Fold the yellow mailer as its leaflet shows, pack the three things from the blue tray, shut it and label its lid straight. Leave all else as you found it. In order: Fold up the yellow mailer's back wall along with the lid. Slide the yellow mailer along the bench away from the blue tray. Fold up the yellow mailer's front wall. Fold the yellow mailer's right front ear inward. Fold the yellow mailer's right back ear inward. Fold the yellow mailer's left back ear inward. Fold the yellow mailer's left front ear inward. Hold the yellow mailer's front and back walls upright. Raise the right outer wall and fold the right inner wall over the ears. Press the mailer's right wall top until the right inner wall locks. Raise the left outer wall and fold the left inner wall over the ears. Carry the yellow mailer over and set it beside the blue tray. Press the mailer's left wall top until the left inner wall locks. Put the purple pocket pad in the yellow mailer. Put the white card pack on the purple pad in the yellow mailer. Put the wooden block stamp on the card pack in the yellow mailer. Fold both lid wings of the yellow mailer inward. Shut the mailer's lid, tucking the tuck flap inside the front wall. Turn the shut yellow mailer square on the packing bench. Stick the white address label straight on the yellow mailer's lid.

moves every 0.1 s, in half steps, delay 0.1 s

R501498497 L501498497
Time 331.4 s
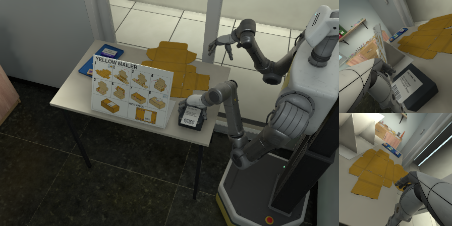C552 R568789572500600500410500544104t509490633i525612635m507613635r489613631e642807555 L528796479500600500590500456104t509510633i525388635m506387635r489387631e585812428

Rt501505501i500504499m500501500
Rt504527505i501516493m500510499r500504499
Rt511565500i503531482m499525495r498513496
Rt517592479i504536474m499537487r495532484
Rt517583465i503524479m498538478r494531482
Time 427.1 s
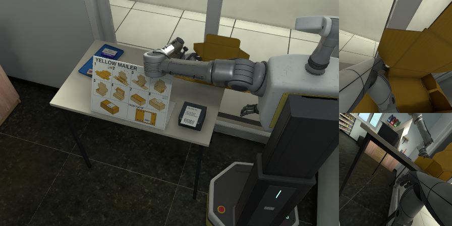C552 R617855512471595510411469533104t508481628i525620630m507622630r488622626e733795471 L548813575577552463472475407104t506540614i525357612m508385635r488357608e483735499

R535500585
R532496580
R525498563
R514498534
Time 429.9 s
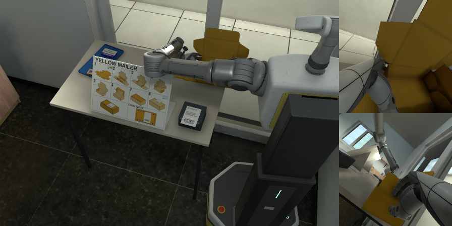C552 R594804555435572526430431518034t514524634i524572633m507577634r489582631e723785502 L547813575577552462472474407104t506540614i525357612m506382635r488357608e483735499

R482504503495502485500i501508502 Lm501511502
R490502500492502477500m500502501e495456554 Lm500513501
R492504499491502469500i501503500e494440568
R492504501490502467500i500498499m500500501
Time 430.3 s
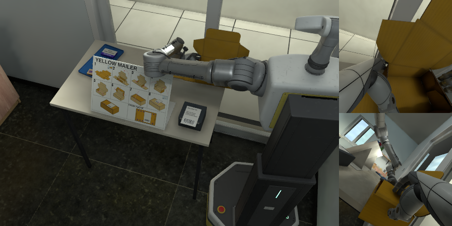C552 R589804556443578524424438520048t514520634i525585636m506585635r489582631e718781509 L548813575577552463473474407104t506540614i525357612m508383635r488357608e483735498

R490504500488500468500i500497499 Lm498503500
R490504500488500468500m500499501 Lm496504500
R492506499490502467500 Lm496506500
R494504499491502471500m500499501 Lm497510501
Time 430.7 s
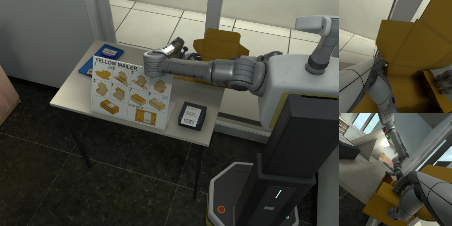C552 R588806557463591518412459525047t514520634i525582635m506584636r489582631e714767523 L548813575577552463472474407104t506540614i525357612m506382634r488357608e483735498

R496502499492500479500m500498500 Lm499513502
R498500498496500489500 Lm501516502
Rm501498500
R502500498m501498500
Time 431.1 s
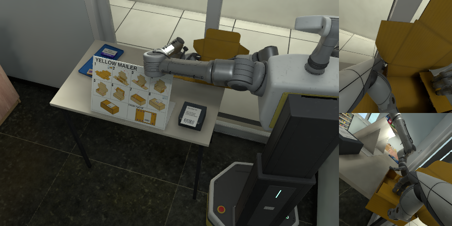C552 R587807557478597513407475528047t514520634i525582635m506583636r489582631e709757531 L548813575577552462472474407104t506540614i525357612m506384635r488357608e483735499

hold
Rm500498499
Rm500497499
hold
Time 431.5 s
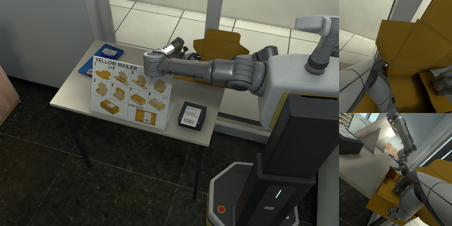C552 R587807557478597513407475528046t514520634i525582635m507583636r489582631e709757531 L548813575577552463472475407104t506540614i525357612m506384635r488357608e483735499

hold
hold
R502504500499498492500t500501500r500499500
R500508502495498485500t501504500i500496500m500496500r500496500
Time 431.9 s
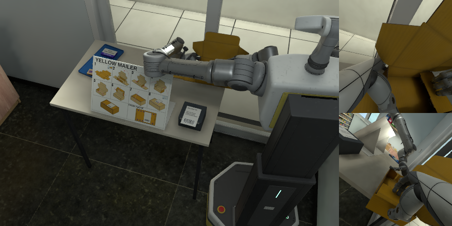C552 R587807557478597513407475528046t514520634i525582635m507581635r489582631e709757531 L548813575577552463472475407104t506540614i525357612m506385635r488357608e483735498

R500508502495498481500t501505500m500500501r500495500
R500510502494498479500t501505500i500496500m500501500r500495500
R500510500494498477500t501504500i500496500r500495500
R500510500494498479500t501504500i500496500r500495500
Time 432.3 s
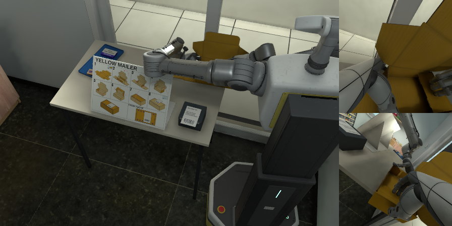C552 R588809557491599510404488527039t514525634i525578635m507581635r489577631e704749537 L548813575577552463472475407104t506540614i525357612m506385635r488357608e483735499

R504514499495498483500t501504500i500501500r500500501
R506518499496498487500t501504500r500501500
R506518499498500490500t501504500
R504518499499502492500t501504500
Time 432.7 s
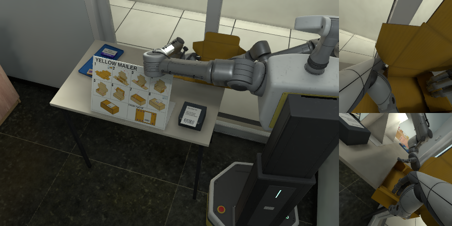C552 R589812557504600506403502525034t515529634i525578635m507581635r489576632e697742540 L548813575577552463472475407104t506540614i525357612m506385635r488357608e483735499

R504516497t501503500
R504514497499500496500t500503500
Rt500503500
Rt500503500
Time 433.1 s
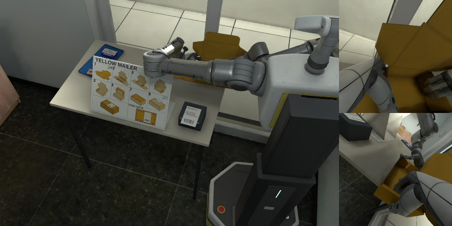C552 R589816557508600505404506526030t516534634i525579635m507581635r489577631e695742540 L548813575577552463472475407104t506540614i525357612m506385635r488357608e483735498

Rt500503500
Rt500503500
Rt500503500
Rt500501500
Rt501513495i499491498m500496499r500498500
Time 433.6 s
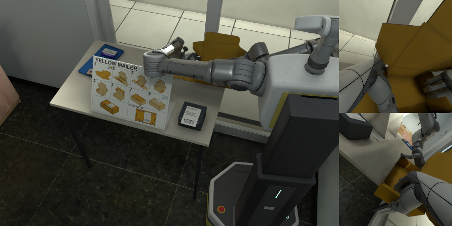C552 R590816557508600505404507526026t516538635i525579635m507581635r489577631e695742540 L548813575577552463472475407104t506540614i525357612m506385635r488357608e483735498

Rt503528488i498483496m500491498r500496499
R502500500500498500500t504536481i498478494m499489497r500493498
Rt504534482i498481494r500493498
R500498498500498500500t504534482i498480494
